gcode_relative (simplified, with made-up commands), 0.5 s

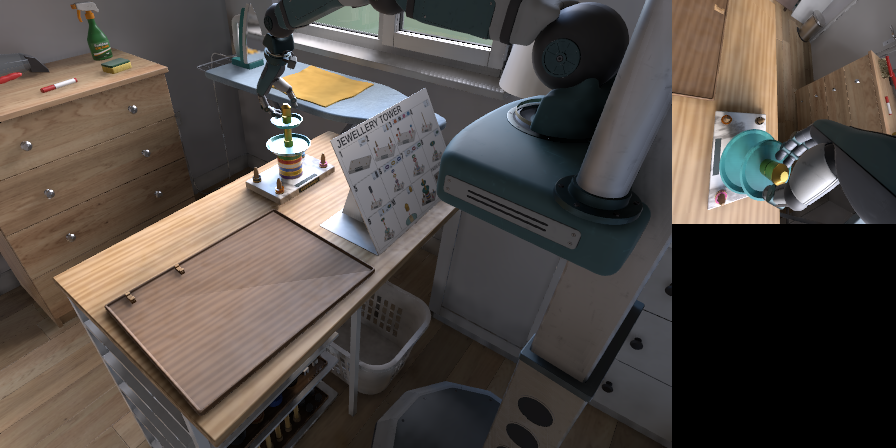R 770 -44 1054, -14 -48 -87, 65 62 -44, 36, tips 15 21 125, 24 72 125, 6 72 126. Base. Camera -139 668 1534, 56 -56 -61, -71 -71 0

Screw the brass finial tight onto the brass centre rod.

G91 G1 X-2.4 Y1.7 Z3.1 A-4.3 B13.1 C60.1 S36.3
